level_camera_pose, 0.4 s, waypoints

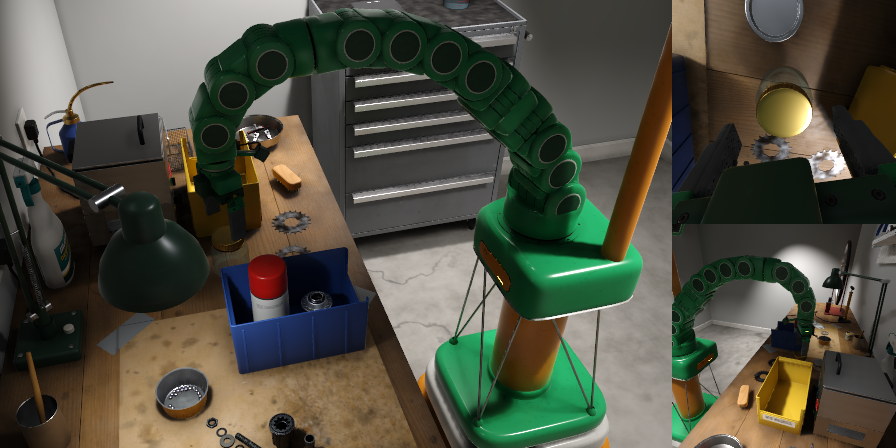R -223 779 1031, 1 100 0, -59 0 81, 94. Camera 898, 0 61 79, 100 1 0
R444695508501600500441500581094

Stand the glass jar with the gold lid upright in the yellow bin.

R444714508500600500441500581094
